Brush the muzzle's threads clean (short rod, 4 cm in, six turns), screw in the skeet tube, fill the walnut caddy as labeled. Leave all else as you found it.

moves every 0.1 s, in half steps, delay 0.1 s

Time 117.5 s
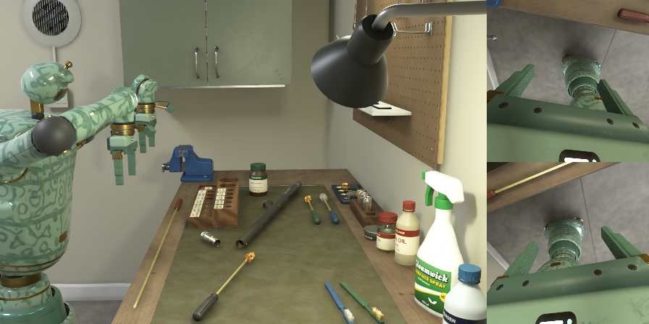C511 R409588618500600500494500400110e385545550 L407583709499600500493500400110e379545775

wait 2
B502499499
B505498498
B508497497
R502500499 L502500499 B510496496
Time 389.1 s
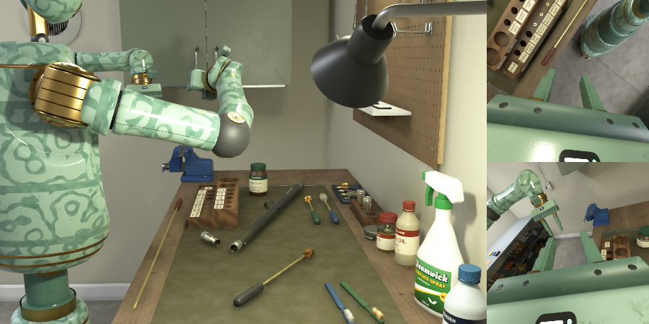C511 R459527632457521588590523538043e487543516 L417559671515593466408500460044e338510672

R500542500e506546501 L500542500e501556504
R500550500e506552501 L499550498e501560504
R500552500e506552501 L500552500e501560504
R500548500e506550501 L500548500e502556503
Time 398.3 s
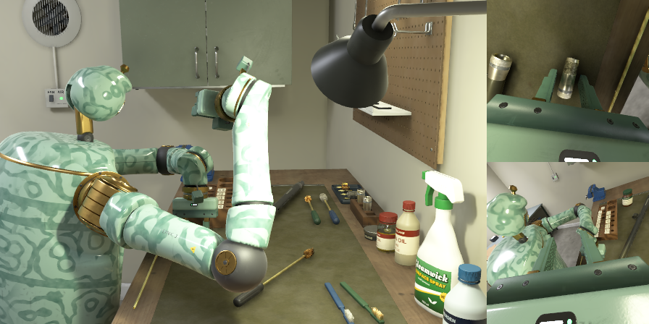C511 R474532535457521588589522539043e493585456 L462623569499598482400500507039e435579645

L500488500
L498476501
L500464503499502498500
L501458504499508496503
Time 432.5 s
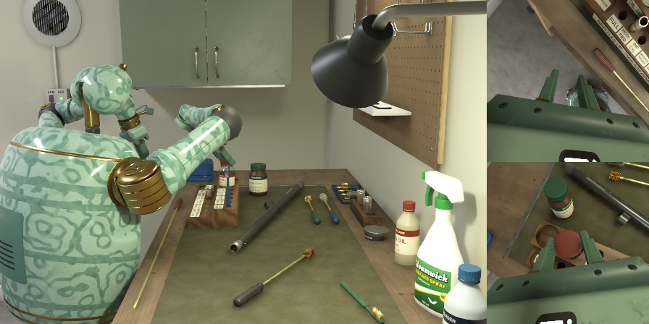C511 R479591684554575539558500419043e482545598 L411588683526593526555508417033e330550695

R500512500
R499522498
R499516498e505516504
R499504498500500500510
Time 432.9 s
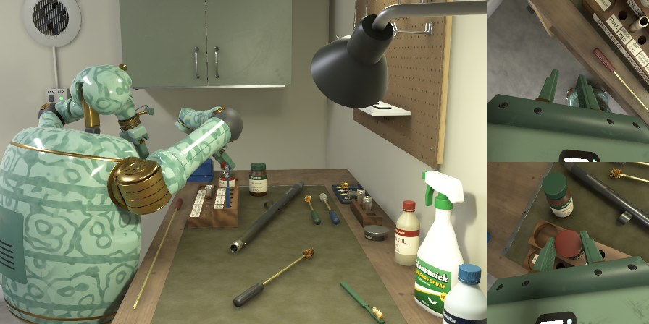C511 R479594685554575539559500419043e483547598 L411588683526593526555508417033e330550695

R499500498502500499508
hold
hold
hold
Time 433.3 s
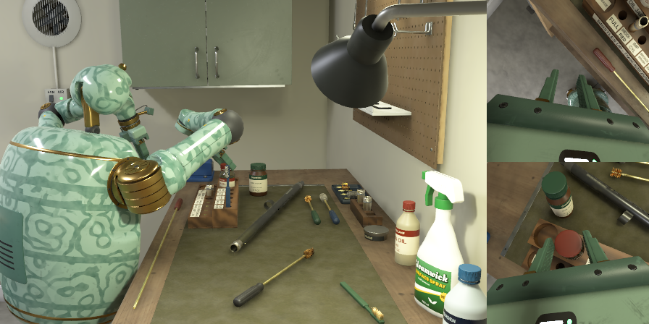C511 R479594685554574539558500419051e483548598 L411588683526593526555508417033e330550695

hold
hold
R494490495
R486480491
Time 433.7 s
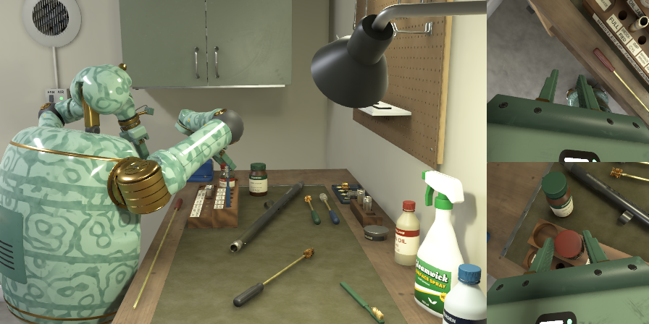C511 R479594684554574539559500419051e483547598 L411588683526593526555508417033e330550695

R478468484
R479462475500502503500
R519466461499508506500
R565476447500514510479
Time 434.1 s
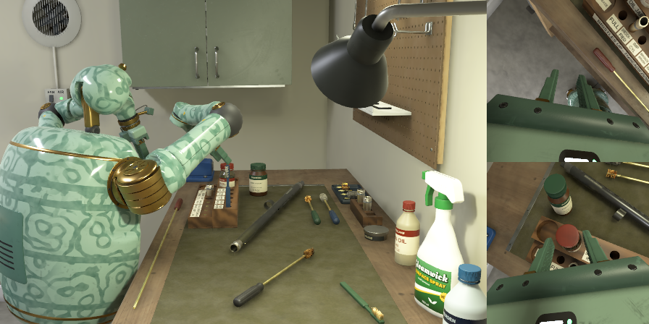C511 R478587679554575538557501418051e484542594 L411588683526593526555508417033e330550695

R593484434500518513500
R597488426499520516500
R593492421499520516500e561510428
R588494417499520516500e556512424
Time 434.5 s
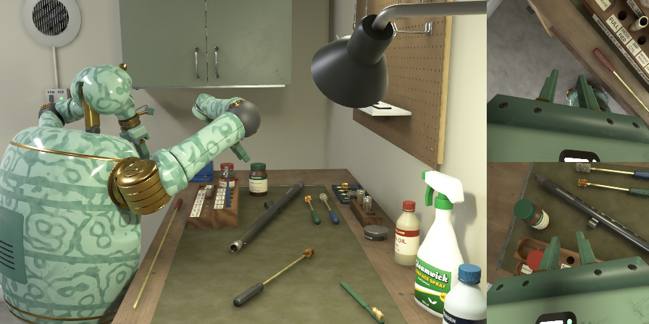C511 R498584664550581530544506410030e497542579 L411588683526593526555508417033e330550695

R586500414500520517500
R580502410502522516500
R576504404503522518500
R569506402501522519500
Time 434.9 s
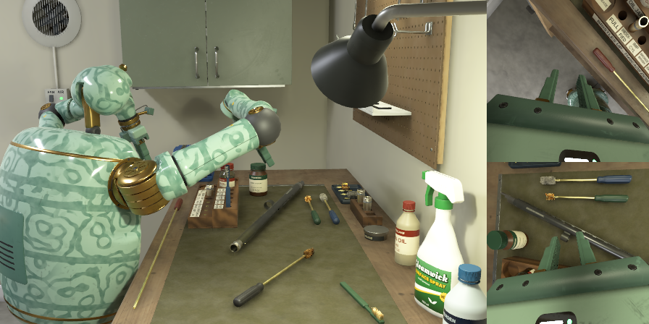C511 R518585643542588524526513404030e508544561 L411588683526593526555508417033e330550695

R564510398503522520500
R558514397503522520500
R555518392503522520500
R549520391504522522500
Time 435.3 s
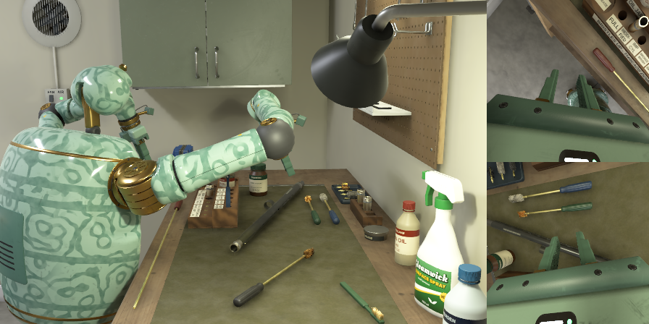C511 R530588623533592520510518402030e513549540 L411588683526593526555508417033e330551695

R541522390504522522500
R537526388505524524500
R530528386505526524500
R524528388507526522500
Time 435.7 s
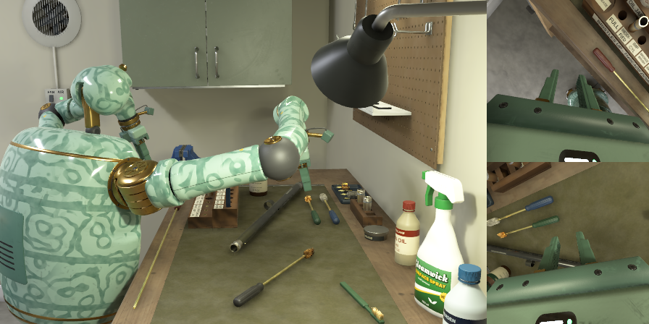C511 R539593599520596519490522403030e512557519 L411588683526593526555508417033e330551695

R520528386507526522500
R515530386505526524500
R511530384505528524500
R507530385508528524500
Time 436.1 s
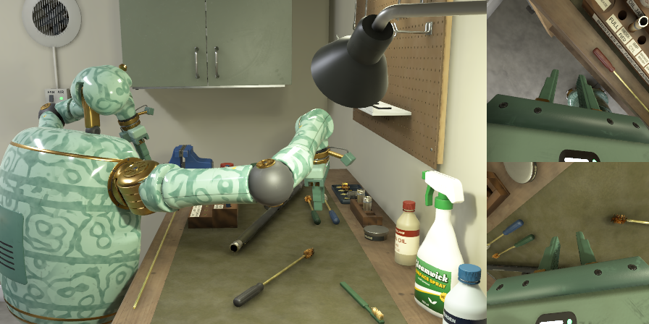C511 R543600575507597521467523408030e506565501 L411588683526593526555508417033e330551695

R504528385508530524500
R501524384507532522500
R501522384505532521500
R500520383505534524500
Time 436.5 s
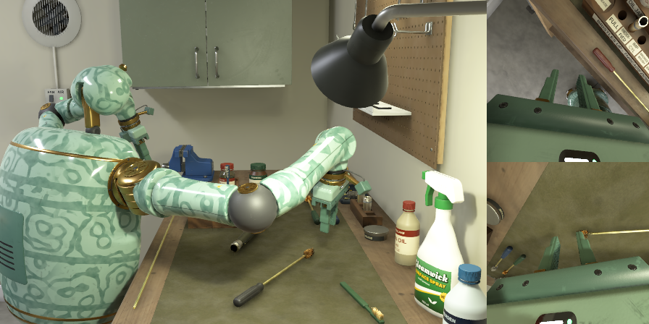C511 R545605549496596527443520421030e496573486 L411588683526593526555508417033e330551695

R500514383505534521500
R502508382505536521500
R505502382504540519500
R509496381504542519500e476506481
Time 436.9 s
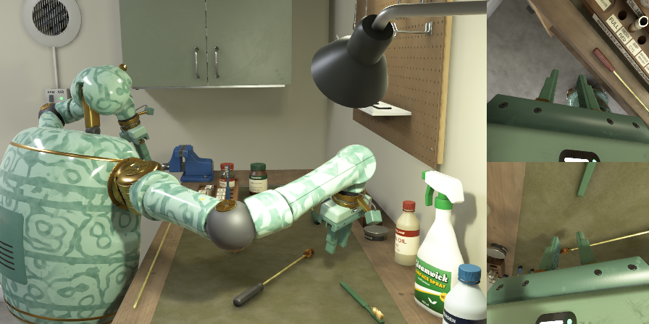C511 R546608524489593534421512440030e487577478 L411587683526593526555508417033e330550695

R517492382503542518500e488502491
R524488388505544516500e500488503
R526488404504542515500e510478507
R526494424504536512500e517476512
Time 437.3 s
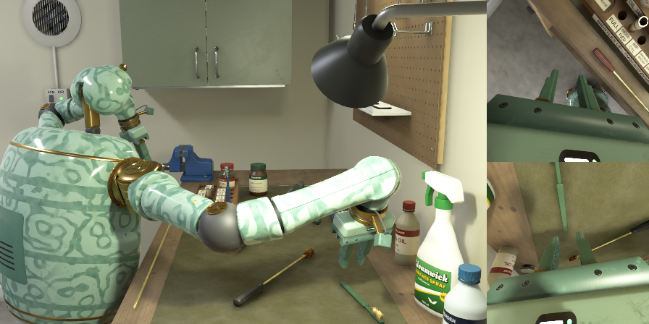C511 R551606500489590541405503469030e486576477 L411587683526593527555508417033e330550695

R517498460502520506500
R509498488498506501500
R503498500
hold
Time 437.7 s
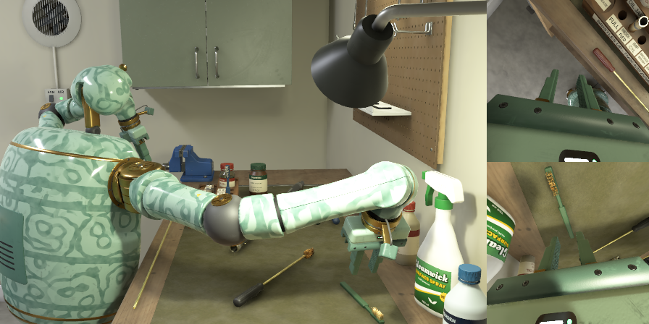C511 R553605495490590543402500478030e488574479 L411588683526593527555508417033e331550695

R500504503
R500532513500496500500
R498560521500494500500
R496566525500494500500
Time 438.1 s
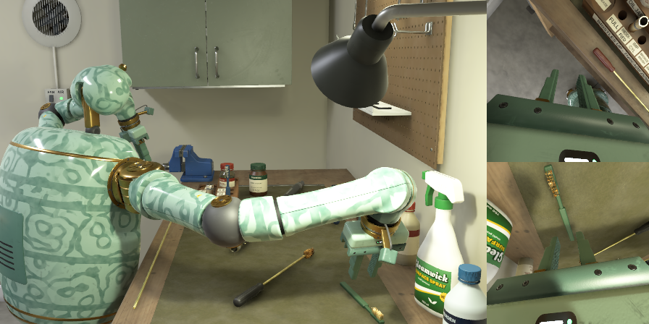C511 R553612498489590543403500475030e487576478 L411588683526593527555508417033e331550695

R495558526
R495542521
R495528514
R498516507
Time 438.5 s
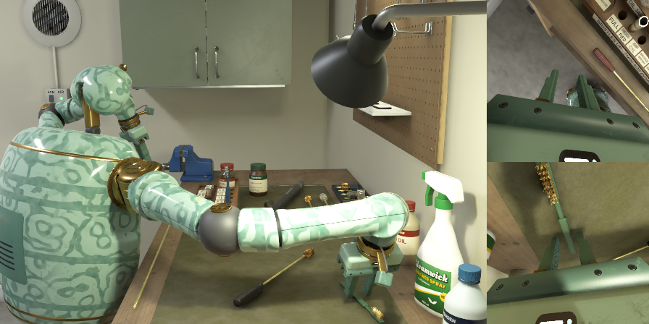C511 R552622502489590542403500474030e485578477 L411587683526593527555508417033e331550695

R498510504
hold
R498506501500500500471
hold
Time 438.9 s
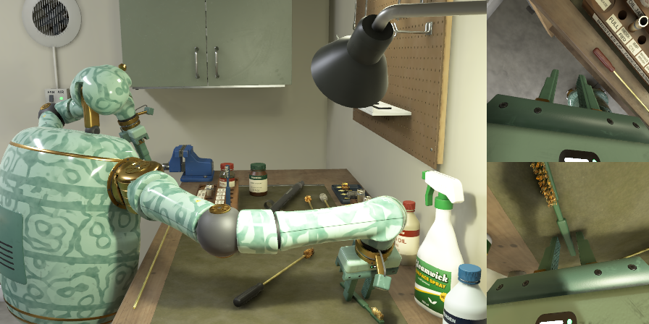C511 R551623502489590542403500474012e485578476 L411588683526593526555508417033e331550695

hold
hold
hold
hold
R502494503
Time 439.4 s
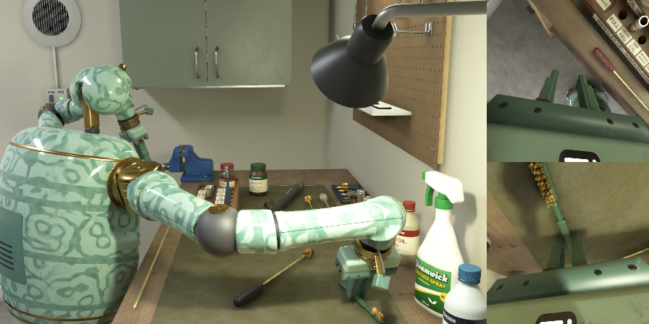C511 R551623502489590542403500474012e485578476 L411587683526593527555508417033e331550695

R504482505
R500466517498498497500
R498456534495494494500
R494458566494490492500e503504500
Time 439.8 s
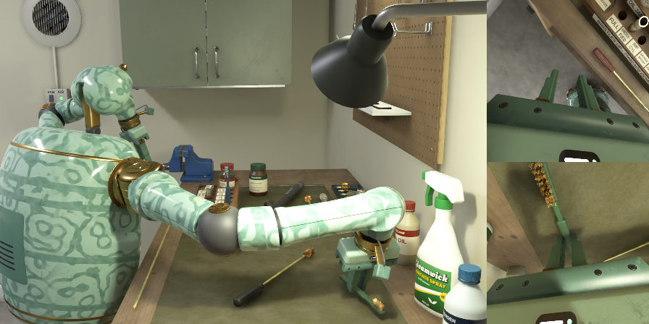C511 R552617507490591541404502472012e485577476 L411587683526593527555508417033e330550695

R492468593493488488500e505508504
R488472608496486485500e506504505
R481472611499484486500e510500510
R475472611502482486500e515498514
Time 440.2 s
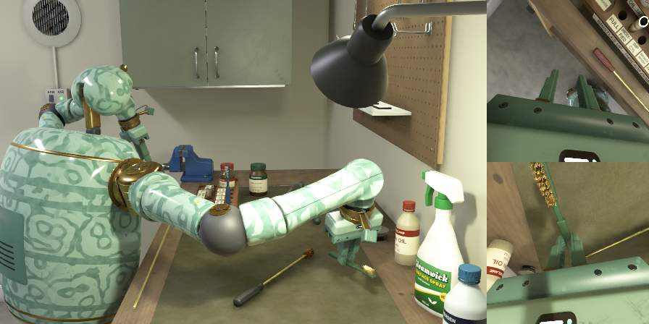C511 R548610528496593536408511462012e487578478 L411587683526593527555508417033e331551695

R473472612504478485500e519494519
R471472611504476485500e524488522
R465470611504474485500e528486524
R461470606502472486500
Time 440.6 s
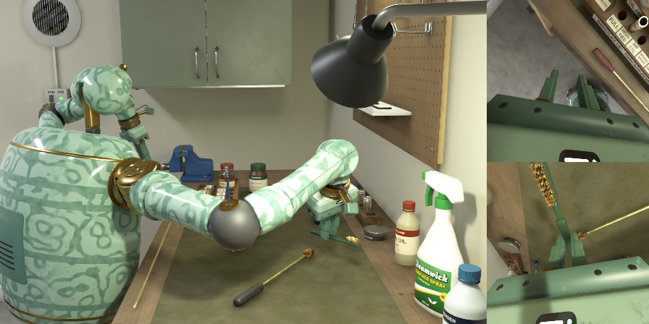C511 R540604555500593538420523445012e492576482 L411588683526593527555508417033e331550695

R459470605498470484500
R456468602491470482500
R454468599486470478500
R451466596480472473500
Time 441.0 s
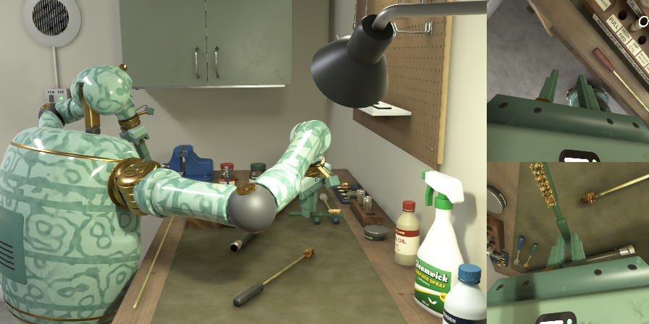C511 R531598574505594532435528429012e501569493 L411587683526593527555508417033e331550695

R452466590473474467500e546440585
R451464589469478461500e542422601
R449464583466482458500e533416615
R448464578465486453500e521416629
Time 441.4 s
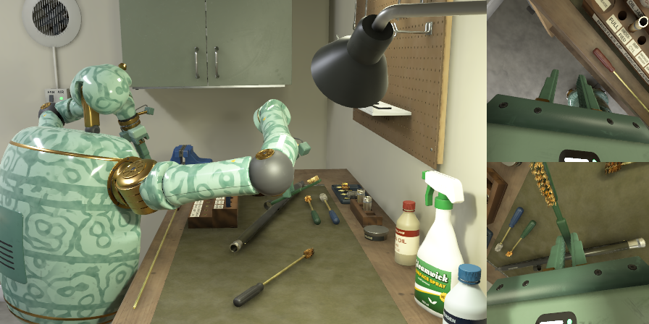C511 R520591593529595514456526414012e510554514 L411588683526593527555508417033e331550695

R448462578466486451500
R443460577469488451500
R437458576471488451500
R430460577473488453500
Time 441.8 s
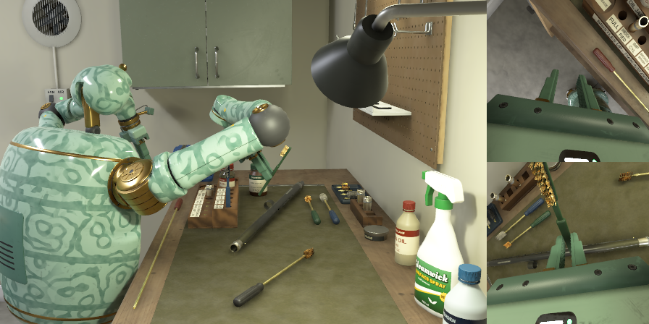C511 R506581611565576496474516405012e505534545 L411588683526593527555508417033e331550695

R424464576475488456500
R418470574479486461500e392432630
R414482572481486467500
R416510562484488472500
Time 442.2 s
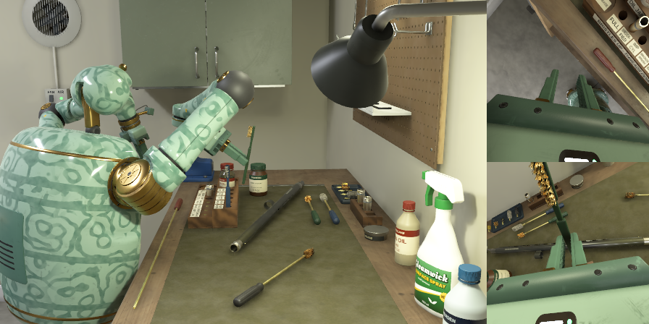C511 R491576625583555492485508401012e483519573 L411588683526593527555508417033e331550695

R427540549486488478500
R456562528489490486500e446522572
R483566510494494492500
R497542500
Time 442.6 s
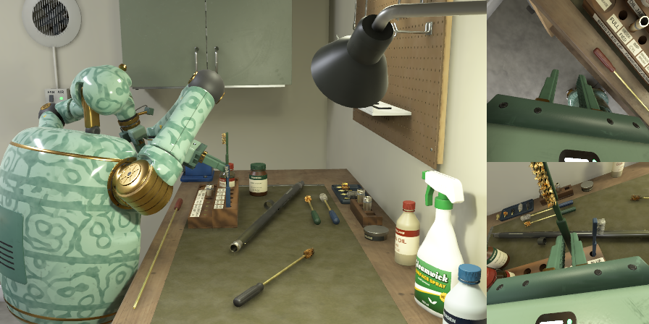C511 R480588631590543494492502400012e470523589 L411588683526593526555508417033e331550695

hold
hold
hold
R503512500
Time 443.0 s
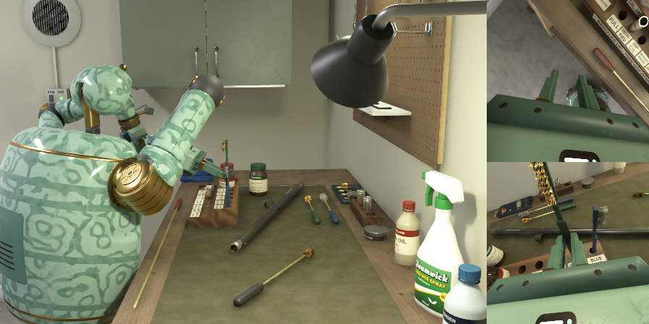C511 R480590631590544494493502400012e471524590 L411587683526593527555508417033e331550695

R506522501
R504524499
R502520499
R499512498
